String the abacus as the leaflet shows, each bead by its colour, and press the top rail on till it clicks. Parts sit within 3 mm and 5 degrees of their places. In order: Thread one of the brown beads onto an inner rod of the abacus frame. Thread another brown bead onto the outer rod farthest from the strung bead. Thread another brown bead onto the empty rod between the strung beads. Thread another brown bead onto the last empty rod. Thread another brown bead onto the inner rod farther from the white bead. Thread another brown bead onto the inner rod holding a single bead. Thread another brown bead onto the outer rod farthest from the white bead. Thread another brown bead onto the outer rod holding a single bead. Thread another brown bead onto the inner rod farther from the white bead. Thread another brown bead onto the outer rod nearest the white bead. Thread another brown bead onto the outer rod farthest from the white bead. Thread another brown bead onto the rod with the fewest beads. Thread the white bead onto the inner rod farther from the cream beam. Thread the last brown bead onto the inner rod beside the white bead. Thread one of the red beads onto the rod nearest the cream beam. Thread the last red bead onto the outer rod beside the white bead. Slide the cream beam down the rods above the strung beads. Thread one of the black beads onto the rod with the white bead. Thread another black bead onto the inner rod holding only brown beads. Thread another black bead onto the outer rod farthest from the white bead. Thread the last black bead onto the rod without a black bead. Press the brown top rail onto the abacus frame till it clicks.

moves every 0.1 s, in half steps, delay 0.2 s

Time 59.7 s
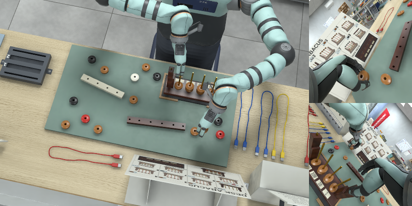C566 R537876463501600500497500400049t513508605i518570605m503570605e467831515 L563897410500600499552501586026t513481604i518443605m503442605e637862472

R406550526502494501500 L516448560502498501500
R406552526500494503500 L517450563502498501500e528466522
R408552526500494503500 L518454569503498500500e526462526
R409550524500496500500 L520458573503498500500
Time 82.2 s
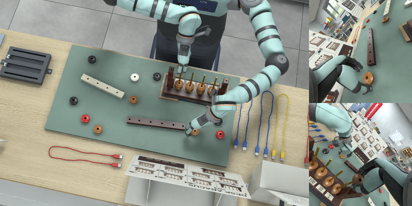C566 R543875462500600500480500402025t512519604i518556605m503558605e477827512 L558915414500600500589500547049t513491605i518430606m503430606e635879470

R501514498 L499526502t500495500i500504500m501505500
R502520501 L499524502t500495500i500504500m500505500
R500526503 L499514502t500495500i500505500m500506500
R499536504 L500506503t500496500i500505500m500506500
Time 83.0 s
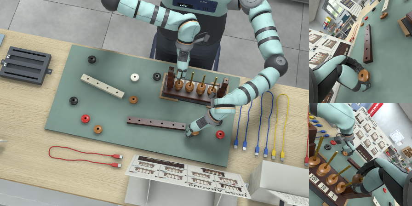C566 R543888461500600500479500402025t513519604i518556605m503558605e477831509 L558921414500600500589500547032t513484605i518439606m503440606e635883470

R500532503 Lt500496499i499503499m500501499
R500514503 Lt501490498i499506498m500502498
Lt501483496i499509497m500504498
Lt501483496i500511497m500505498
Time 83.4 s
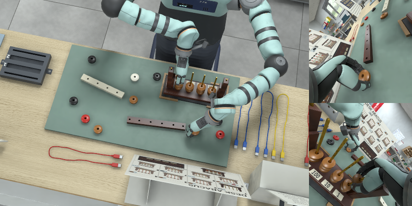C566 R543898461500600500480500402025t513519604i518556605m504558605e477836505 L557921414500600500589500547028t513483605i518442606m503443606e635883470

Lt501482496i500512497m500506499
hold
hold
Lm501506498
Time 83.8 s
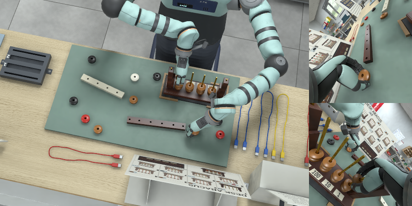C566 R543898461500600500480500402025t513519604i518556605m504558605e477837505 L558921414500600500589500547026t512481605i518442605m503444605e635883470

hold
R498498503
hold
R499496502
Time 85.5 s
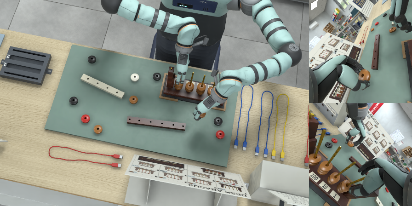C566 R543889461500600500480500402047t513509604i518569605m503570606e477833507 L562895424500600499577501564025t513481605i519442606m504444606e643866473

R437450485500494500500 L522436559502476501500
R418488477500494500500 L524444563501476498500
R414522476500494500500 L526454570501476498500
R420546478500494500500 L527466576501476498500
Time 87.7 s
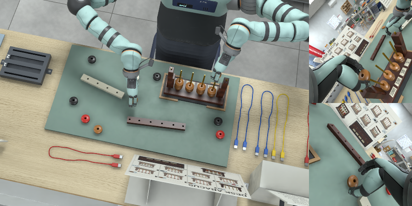C566 R496916447500600500495500400048t513509604i518570605m503570606e442861521 L575876455500600500547500588025t513481604i519442606m503444605e659846489

R500506503t500504500i500495500m500494500 L502514501
Rt500504500m500494500 L500522503
Rt500504500i500496500m500494500 L499536504
Rt500504500i500496500m500494500 L500548503
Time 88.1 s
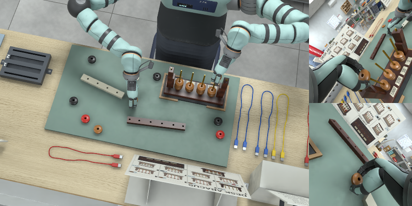C566 R496921447500600500495500400035t513515604i518563605m503563606e442863521 L576879454500600500547500589025t513481604i519442606m503444605e659847489

Rt500499500i500496500m500499499 L502556501
Rt500504499i500499500m500498499 L502560501
Rt500511498i500496499m500497499 L500548503
Rt501517496i499493498m500495499 L500532503
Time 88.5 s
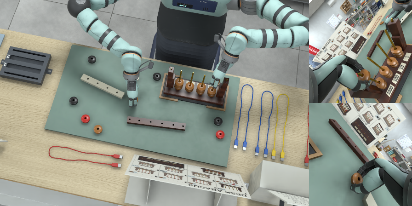C566 R496921447500600500495500400029t513517605i518559605m503558606e442863521 L576889454500600500547500589025t513481604i519442606m503444605e660852487

Rt501517496i499491498m500494498 L500514503
Ri499490498m500493498 L500502503
Rt501513497i500491498
Rt500511498i500493499m501495499
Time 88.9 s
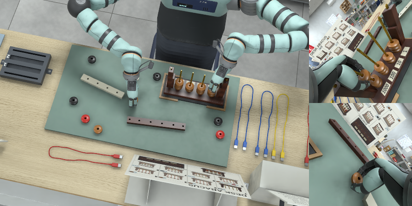C566 R496921447500600500495500400027t513519604i518559605m503558605e442863521 L576898454500600500547500588025t513481604i519442606m503444605e661855486

R502492501 Lt502487498i499509498m500504499
R503472502i499493498 L500498503t501496499i499503499m500501499
R508450503 Lt500501500i500499500m500499500
R526428508 L500498503i500499500
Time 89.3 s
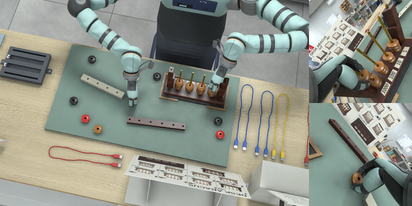C566 R496920447500600500495500400027t513519604i518559605m503558606e442863521 L576898454500600500547500588026t513481604i519442606m503444605e661855486

R547414513 Lt500501500i500498500m500498500
R563412515 L502494501t500502500i500498500m500497500
R570414515t501513497m500495498e544448475 L502488501t500505500i500494500m500492500
R572416516 L500470503t500510500i500490500m500488500
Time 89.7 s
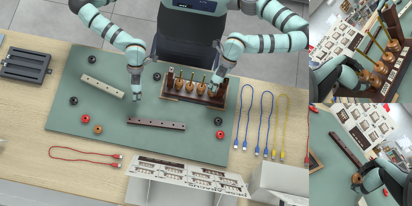C566 R501906449500600500495500400027t513519604i517559605m503558606e445856520 L576898454500600500547500588029t513483605i518440606m503442605e661855486

R571418518500502500500t501514497i500492498 L500448503t500507500
R571418518 L500420503
R573420517t501515496i500491498m501494498 L508404503500498500500
R579430519t501516496 L539416503500494500500i499500500
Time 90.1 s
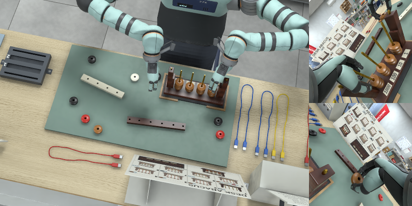C566 R517888452500600500495500400027t513519604i517559605m503558605e454844516 L576892454500600500547500588047t513491605i518431606m503431605e661853487

R588444521 L573438505500488500500
R597470522t501516496i499490498m500494498 L593456507500486500500
R600494522 L599466506500488500500
R582510519498502499500 L583468504500490500500
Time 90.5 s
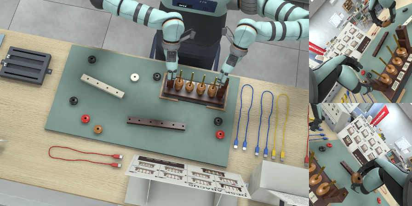C566 R534873455500600500494500400026t513519604i518559605m504558605e469833512 L584875454500600500542500591050t513492604i518430606m503430605e665847494

R557516516 L557468506501492498500
R526510508 L527478504
R505502503
L496496502
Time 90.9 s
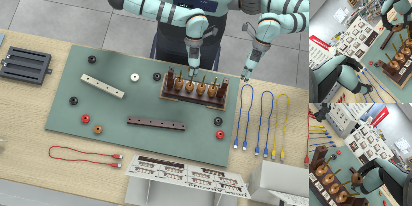C566 R553875459500600500493500400026t513519604i518558605m503558605e483829508 L602868455499600500535500594050t513492604i517430606m503430605e675848506

hold
R498498503
R495500504
R492504501
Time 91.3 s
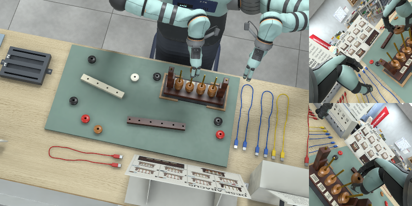C566 R554876459500600500493500400026t513519604i518558605m503558605e484829508 L603867455500600500535500594050t513492604i517430606m503430605e676848506

R492506501
R494508501
R498514503
R499524504
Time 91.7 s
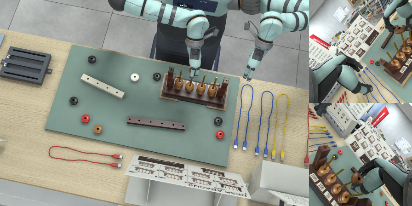C566 R553877459500600500493500400026t513519604i518558605m503558605e483830507 L603867455500600500535500594050t513492604i517430606m503430605e676848506

R499536502
R499548502
R498556503
R498560503
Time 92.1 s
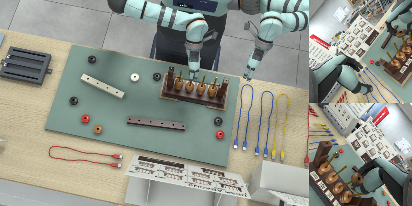C566 R553883459500600500493500400026t513519604i518558605m503557605e483832506 L603867455500600500535500594050t513492604i517430606m503430605e676848506

R499548502500500500500t501514497i500491498m501495499
R499532502t501511498i500493498m501496499
R498514503
R498502503
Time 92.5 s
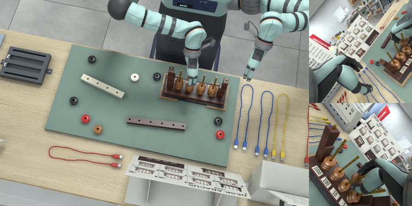C566 R553896459500600500493500400026t513519604i518558605m503557605e483837502 L603867455500600500535500594050t513492604i517430606m503430605e676848506

hold
hold
R499498502t501506499i500497499m500498499
Rt500501500i500500501m500499500
R498498503t500499500i500501500m500501500
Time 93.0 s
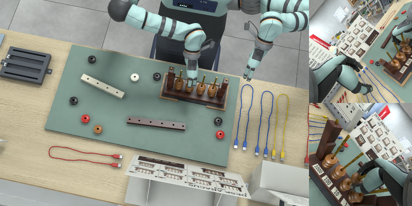C566 R553898459500600500493500400027t513518605i518558605m504558606e483839502 L603867455500600500535500594050t513492604i517430606m503430605e676848506

Rt500498500i500501500m500502500
R499494502t500498500i500502500m500503500
R499488502t500497500i500503500m500503500
R498470503t500493500i500508500m500509500
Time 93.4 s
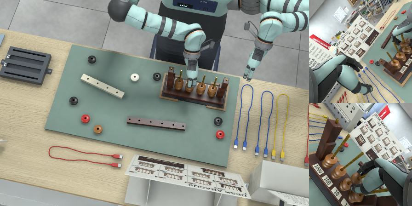C566 R553898459500600500493500400031t513516605i518560605m504559606e483839502 L603867455500600500535500594050t513492604i517430606m503430605e676848506

R498450503t500493500i500509500m500510500 L496496502
R498422503i499507500 L481498506
R490404500 L461500510
R458416490 L439500513500502500500
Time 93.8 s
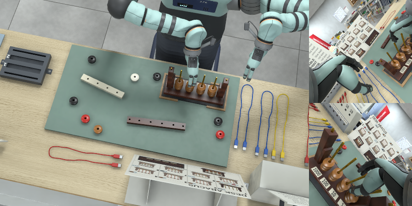C566 R553890459500600500493500400046t513510605i518568606m504569606e483836503 L603867455500600500535500594050t513492604i517430606m503430605e675848506

R424442483 L422502513500504500500
R403472478 L412504514500504500500e444480451
R396494478 L407504518499504502500e439476455
R396512478 L406504519499506502500
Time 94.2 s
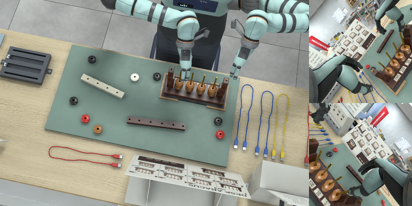C566 R542875456500600500494500400049t513509605i517570606m504571606e476831510 L589869457500600500537499593050t513492604i517430606m503430605e668845498

R398522477499498502500 L407504520500506500500
R402532475 L409506519500504500500
R408542471 L407504518499504502500
R411546467 L404506518499506502500
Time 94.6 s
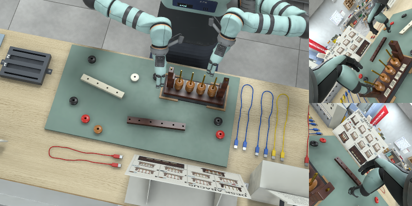C566 R519878450500600500495500400049t513509605i517570606m504571606e459838515 L568870461501600501540499592050t513492604i517430606m503430605e653840488

R413548463 L404506518499506502500
R418548460500500500500 L406506519499506502500
R420548453 L407510518
R423548450 L409516519499504502500
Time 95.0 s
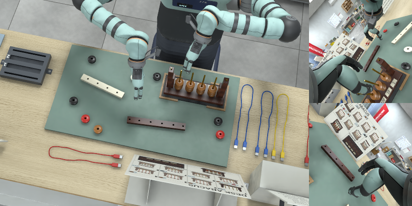C566 R499889442500600500495500400049t513509605i517570606m504571606e449848519 L547872465501600500543499590050t513492604i517430606m503430605e634836482

R425550447 L411524518499506502500
R427548444 L416538514500506503500
R431546442 L422550513500506503500
R432548440497498500500 L432562513
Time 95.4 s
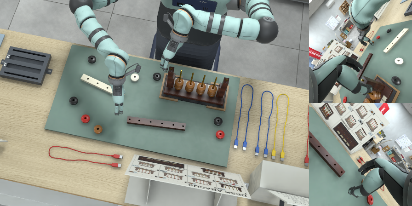C566 R481901431500600501495501400049t513509605i517570606m504571606e445857519 L526877468501600500546499589050t513492604i517430606m503430605e613835480

R433546443 L440572512498504503500
R443538455 L446578511498506503500
R459526468 L449580510499506502500
R480512483 L449580510500506503500
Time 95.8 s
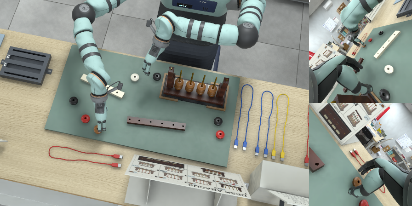C566 R465912418501600501496501400049t513509605i517570606m504571606e447867514 L510892471501600500549500587050t513492604i517430606m503430605e597842479

R498500496 L451576510500506503500
L460564508
L471548506499502502500
L486526502
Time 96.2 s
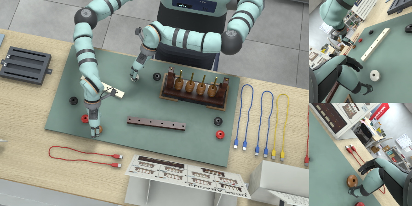C566 R461915414500600500496500400049t513509605i517570606m504571606e449870511 L499910473501600500553499585050t513492604i517430606m503430605e585854478

hold
hold
L503496502
hold
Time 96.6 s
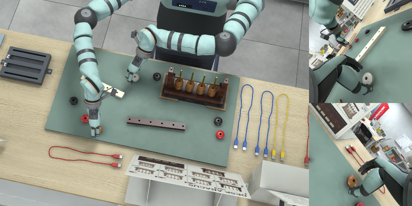C566 R461915414500600500496500400049t513509605i517570606m504571606e449870511 L496915473500600500553500585050t513492604i517430606m503430605e581859479

hold
R503496502
R506496502 L504498501
hold
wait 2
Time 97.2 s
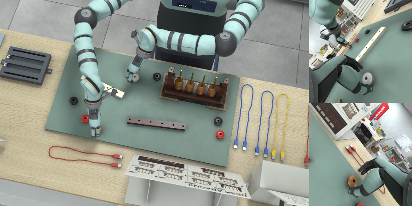C566 R461915414500600500496500400049t513509605i517570606m504571606e449870511 L496915473500600500553500585050t513492604i517430606m503430605e581859479

L503510502t500495500i500504500m500505500
L504524501
L504522501t500495500i500504500m500505500
L504514501t500496500i500505500m500505500
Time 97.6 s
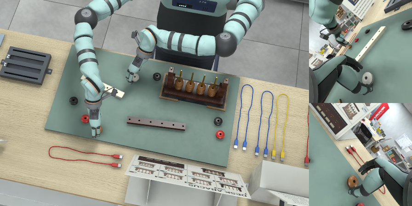C566 R461915414500600500496500400049t513509605i517570606m504571606e449870511 L496916473500600500553500585048t513491605i517431606m503430605e581860479

L503506502t500496500i500505500m500505500
Lt500496500i500506500m500505500
Lt500496500i500506500m500505500
Lt500496500i500506500m500505500
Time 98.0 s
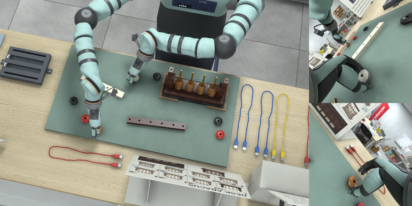C566 R461915414500600500496500400049t513509605i517570606m504571606e449870511 L496921473500600500553500585036t513486605i517437606m503437605e581862478

L502494501t500496500i500507500m500505500
L503488500t500499500i500503500m500501500
L504470501t500492498i500505498m501502499
L509452501t501485497i500508497m501503498
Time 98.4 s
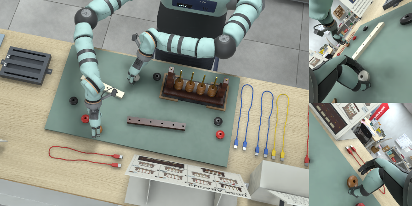C566 R461915414500600500496500400049t513509605i517570606m504571606e449870511 L496920473500600500553500585028t513483605i517443606m503442606e581862478

L527428497t501482496i500510497m500505498
L545410492500498500500m500505498
L556404490t501483496i499511497m500507498
L561406489500498500500
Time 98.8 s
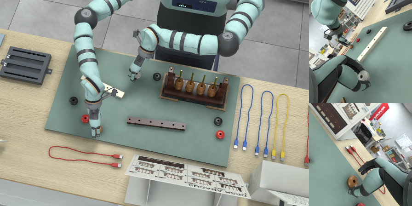C566 R461915414500600500496500400049t513509605i517570606m504571606e449870511 L498911473500600500553500585026t513482604i518444605m504442605e585856478

L565408487501496498500
L565408487501496498500
L566410486
L572416485501498498500
